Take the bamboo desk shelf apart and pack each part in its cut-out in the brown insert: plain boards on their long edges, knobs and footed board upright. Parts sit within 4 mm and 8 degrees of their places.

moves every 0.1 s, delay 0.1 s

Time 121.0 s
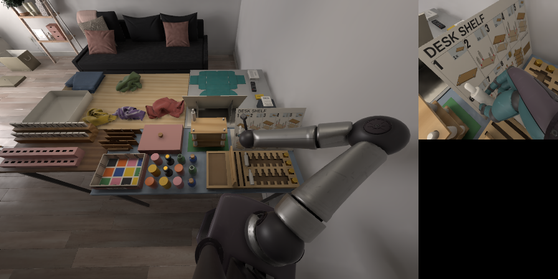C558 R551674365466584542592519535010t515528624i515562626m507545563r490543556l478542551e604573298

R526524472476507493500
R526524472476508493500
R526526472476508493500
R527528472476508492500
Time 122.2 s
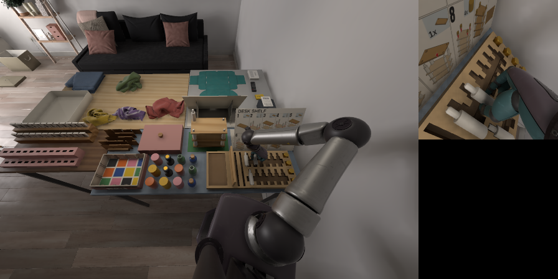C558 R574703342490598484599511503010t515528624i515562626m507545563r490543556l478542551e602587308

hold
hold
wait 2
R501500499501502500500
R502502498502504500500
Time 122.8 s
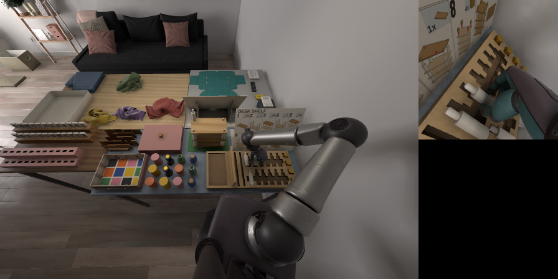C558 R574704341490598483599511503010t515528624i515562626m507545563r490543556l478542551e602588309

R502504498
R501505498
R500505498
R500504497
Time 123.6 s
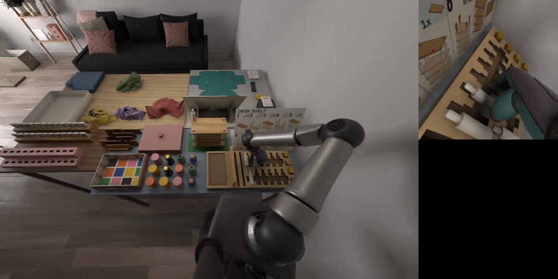C558 R575707341489598484599511499010t515528624i515562626m507545563r490543556l478542551e602590310

R500506501495500500500
R500504500
R500502500498500500500
hold
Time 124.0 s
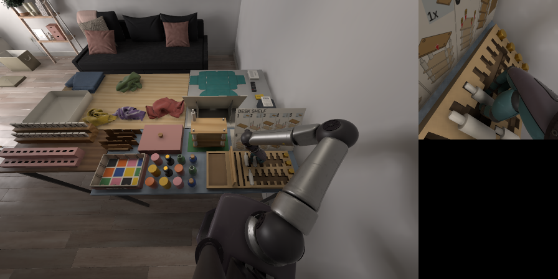C558 R575709341489597478599511499010t515528624i515562626m507545563r490543556l478542551e601592311

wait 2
Rt501510497i501491497
Rt500502500i500498500
Rt500498500i500502500
Rt500496500i500503500
Ri500504500
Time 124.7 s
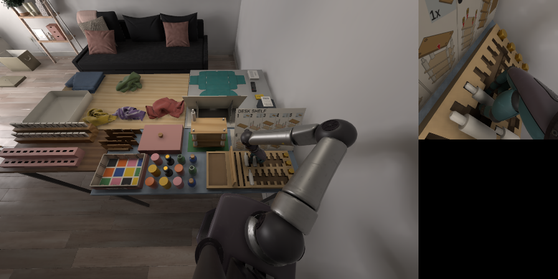C558 R575709341490597478599510499012t515527625i515563626m507545563r490543556l478542551e601593312

hold
Rt500501500i500503500m500500502r500498504l501498502
Rm500498507l501497503
R500496499m499499509r500498507l501498505
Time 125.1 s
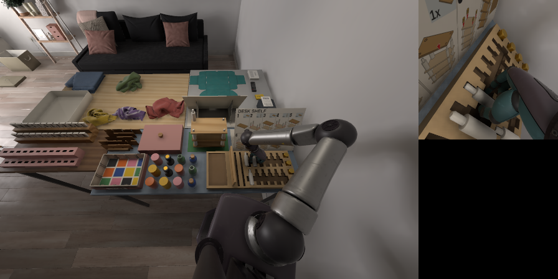C558 R575710341490597478599510499016t515524624i515567626m507545563r490543556l478541551e601593312

R500487500l500500504
R496476503502499500500m500500502r500499504l500500503
R486465507507499500500m500500502r500499503
R474459510512498501500m500500502r500500502l500500502e494471491
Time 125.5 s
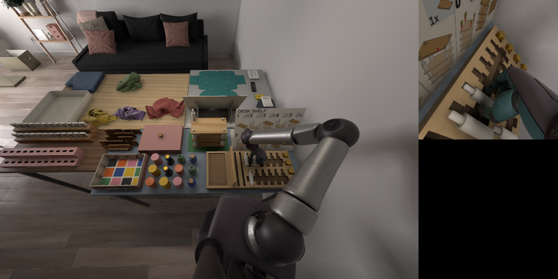C558 R574707341490597478599511499015t515526624i515568626m506543572r490541563l478539557e601590311

R462456513517497502500r500500502e490470493
R454457514521496502500e486471495
R449458515523496503500m500500501l501500501
R446461516524496503500
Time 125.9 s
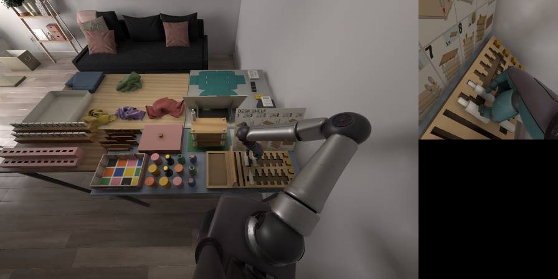C558 R564693346489599494599512504015t515526624i515568626m506543573r490540566l478539558e598581309

R445463516524495503500
R445465515524495503500
R445466515524495503500e472486508
R446467515525496503500e470489510
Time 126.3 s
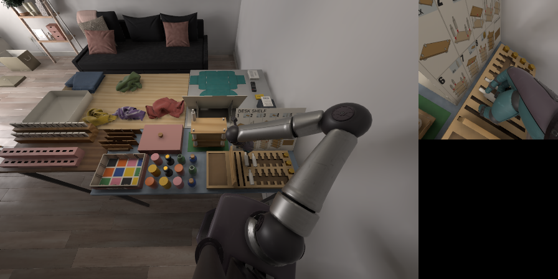C558 R547681353485597519599512512015t515526624i515568626m506543574r490540566l479539559e590573309

R446468516525496503500e468492512
R446468516525496503500e465493512
R445468516524495503500e463495513
R445468516524495503500e461497513
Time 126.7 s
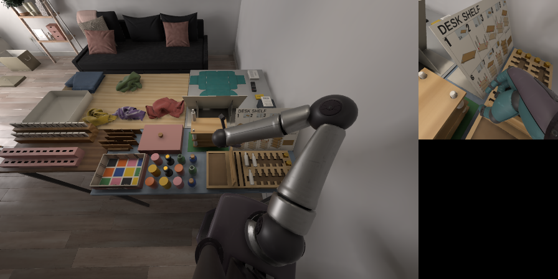C558 R530671359481588543597511520015t515526624i515568626m506543574r490540566l479539559e580570313

R446468516525495503500e460500513
R446470517525496503500
R445473519525496503500
R444476522524495503500
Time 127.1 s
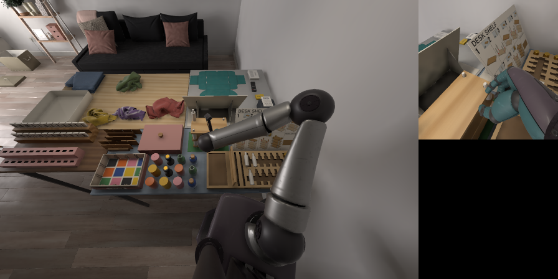C558 R512660365476573564596508527015t515526624i515568626m506543574r490540566l479539559e567569317

R443482526524495503500
R444490530523496503500
R449502534520496503500
R457512534516497502500
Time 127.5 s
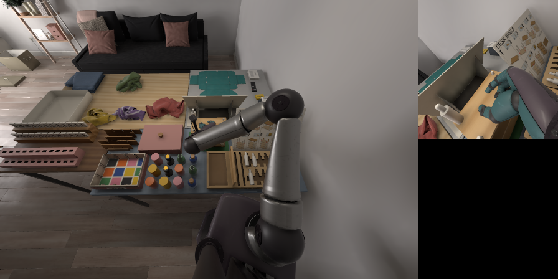C558 R494653374471553579594503533015t515526624i515568626m506543574r490540566l479539559e552573321

R470518529511498501500
R481518522
R491513513
hold
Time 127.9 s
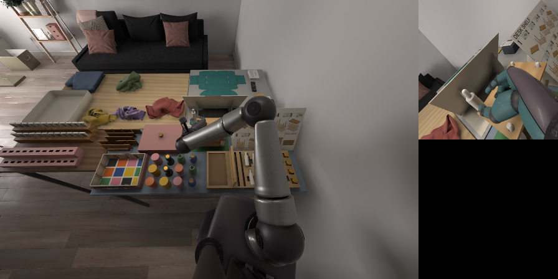C558 R482657384468541585593500536015t515526624i515568626m506543574r490540566l479539559e540583325

hold
hold
hold
hold
hold
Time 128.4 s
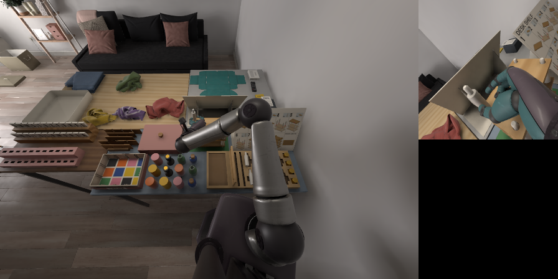C558 R481659386467541585593500536015t515526624i515568626m506543574r490540566l479539559e539585326

hold
hold
R501499498
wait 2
R498502505t500498500i500502500e500507503
R496505511t500495500i500505500
R494507515t500495500
R494506515
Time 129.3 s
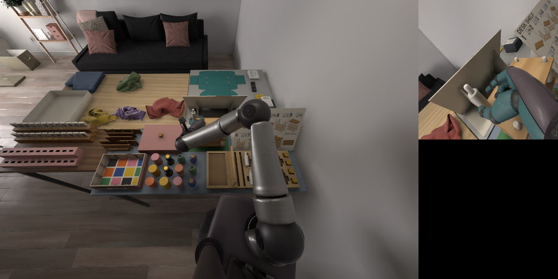C558 R480660389468541585593500536019t515523624i515571626m506543574r490540566l479539559e539586327

hold
hold
R500500501
hold
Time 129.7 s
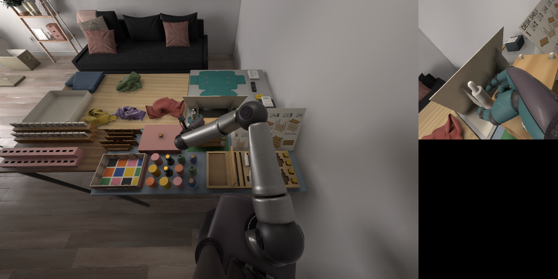C558 R479662392467541585593500536022t515521624i515573626m506543574r490540566l479539559e538589327

hold
hold
Rt500506500i500494500
hold
Ri500494500
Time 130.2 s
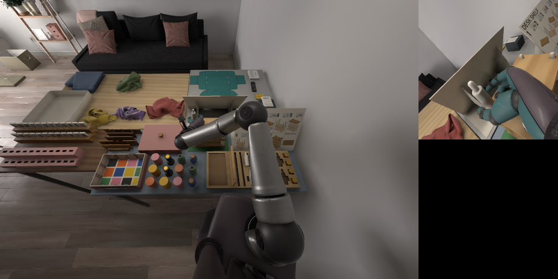C558 R479662392467541585593500536021t515522624i515572626m506543574r490540566l479539559e537589327

Rt500504500i500493500
Rt500504500i500494500
Rt500504500i500493500
Rt500502500i500496499
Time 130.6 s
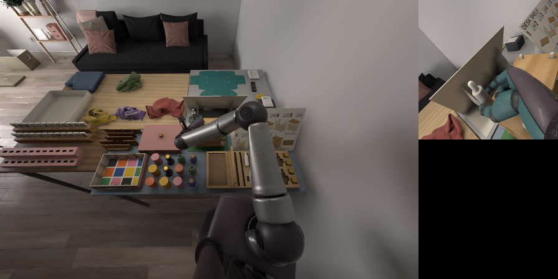C558 R479662392467541585593500536011t515527624i515564626m506543574r490540566l479539559e537589327

Rt500507498i501491497m500500499r500500499l500500499
Rt501513496i502486495m500500497r500500497l500500497
Rt501515495i502486495
R500498498t501516495i502485495m500500497r500500497
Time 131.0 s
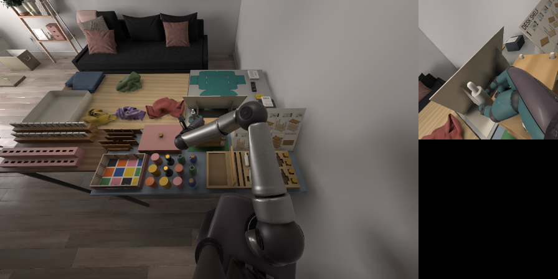C558 R479662392467541585593500536010t515528624i515562625m506543573r491540565l479539558e537589327

R500494498m500500497r500500497l501501498
R501489498m500500497l501501498
R502483498499500501500t502515496m500500497r500500497l501501498
R506477496498500500500m500500497r499500497l500500498
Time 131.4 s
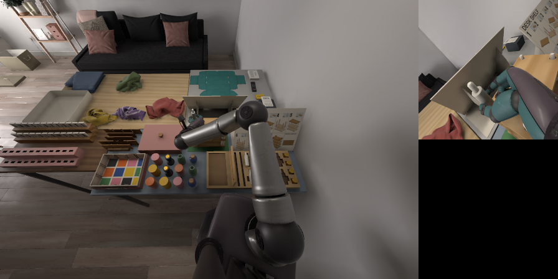C558 R479661392467541585593499536009t515528624i515562625m507544569r491540561l479540555e538588327

R519475490493500499500
R533475484487501498500m500500497r500501497l500500498
R547480478482502498500
R554485474478503497500m500500497r500501498l500501499
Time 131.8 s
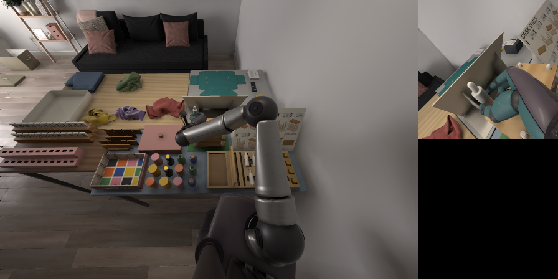C558 R482655390468544584593501536010t515528624i515562625m507544567r490540559l479540553e544581325

R558491472477503497500e553468478
R559495471476503497500m500501498r499501499l500501499e553472476
R560499471475503497500e551476474
R560502471475503497500e548480473
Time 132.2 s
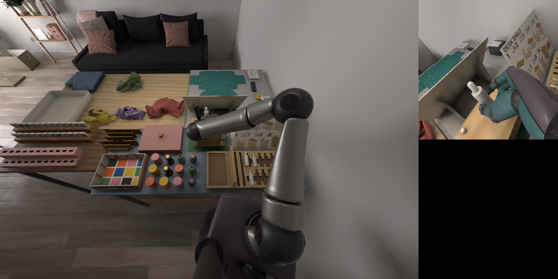C558 R501652381472566570595506532010t515528624i515562625m507544563r490541557l478541551e560569318

R560507471475504497500r500502499e545484474
R561511472475504496500e542489476
R560515472475503496500e539494478
R560519472476503497500
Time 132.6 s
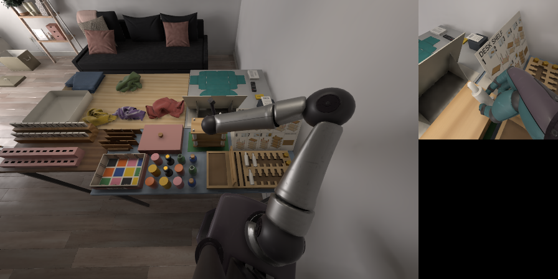C558 R520654372478583550596511525010t515528624i515562625m507545563r490543556l478541551e575563310

R559524473476503497500
R559527473476503497500
R557531474477503497500
R556534475477503497500
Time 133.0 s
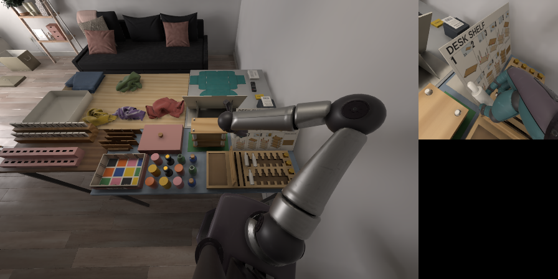C558 R539662363482595527597513519010t515528624i515562625m507545563r490543556l478541551e586563304

R555537475478503497500e526520498
R554539476478503497500e524523500
R552541476479503497500e523526502
R552542476479503497500
